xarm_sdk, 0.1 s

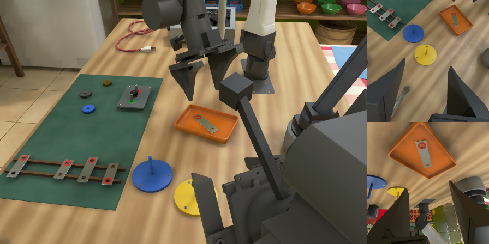R 222 -82 92, -29 41 -86, -81 -59 -1, 71. L 204 207 160, 31 -67 -67, -92 -38 -5, 75. Camera 242 462 451, 4 -77 -64, -100 -2 -3
right.set_servo_cartesian([222.4, -81.8, 92.1, -179.6, 30.3, -53.9])
right.set_gripper_position(803)
left.set_servo_cartesian([204.4, 207.2, 160.2, -176.0, -47.5, -70.3])
left.set_gripper_position(850)

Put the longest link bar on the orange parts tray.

right.set_servo_cartesian([227.4, -91.0, 109.0, -179.8, 28.0, -54.1])
right.set_gripper_position(849)
left.set_servo_cartesian([204.4, 207.3, 160.2, -176.0, -47.5, -70.3])
